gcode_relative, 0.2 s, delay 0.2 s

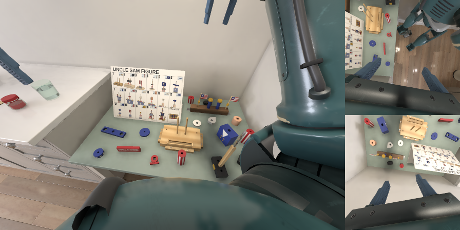R 519 -421 477, 12 3 -99, 19 98 5, 70. L 361 167 428, -19 -22 -96, -74 67 0, 110. Base. Head -26 45. Camera 102 -36 532, 63 -31 -71, -44 -90 0

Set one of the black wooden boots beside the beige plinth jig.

T1 G91 G1 X9.9 Y-20.9 Z-41.7 A-0.5 B-1.3 C-1.7 S69.7
T2 G91 G1 X18.2 Y14.0 Z-26.1 A-3.1 B1.4 C10.0 S110.0
